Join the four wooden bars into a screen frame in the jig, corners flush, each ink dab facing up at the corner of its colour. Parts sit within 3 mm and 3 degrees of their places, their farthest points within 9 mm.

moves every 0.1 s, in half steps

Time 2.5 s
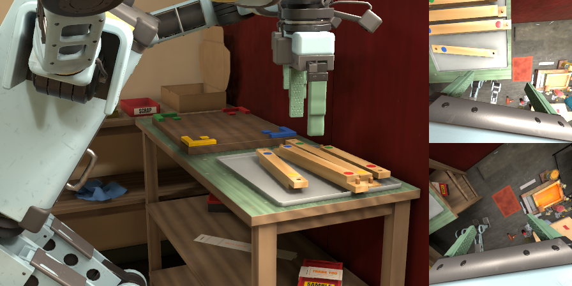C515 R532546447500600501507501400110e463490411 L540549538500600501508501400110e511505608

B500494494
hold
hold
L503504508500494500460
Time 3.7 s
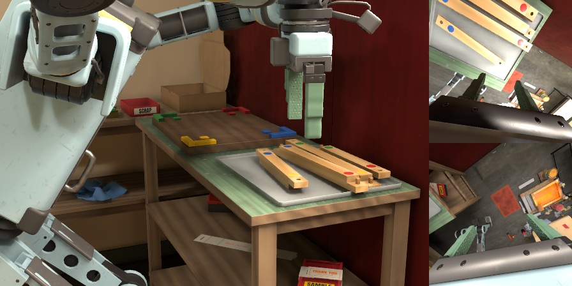C515 R531546444500600501506501400110e462490409 L546557550500600500558501419063e512509619

L521528550500446500500
L521528550500446500500e493506537
L521528550500446500500e491504537
L523526550500444498500
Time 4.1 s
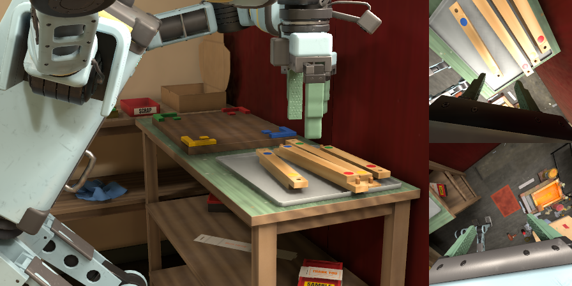C515 R531546444500600501506501400110e462490409 L552565563500600500589500455063e511510628

L523526550500444500500
L521528552500444500500
L521528552500446500500
L521528550500448500500
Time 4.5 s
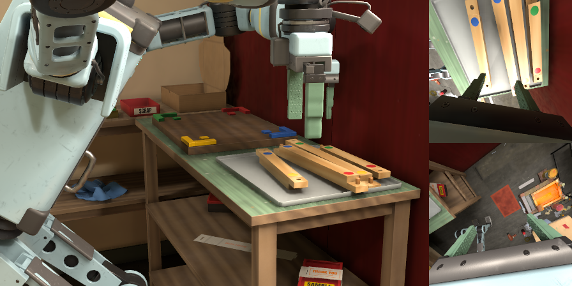C515 R531546444500600501506501400110e462490409 L556571574500600500600500496063e509513635

L520526548500448500500
L518522541500454500500
L513518533500464500500
L510514523500476500500
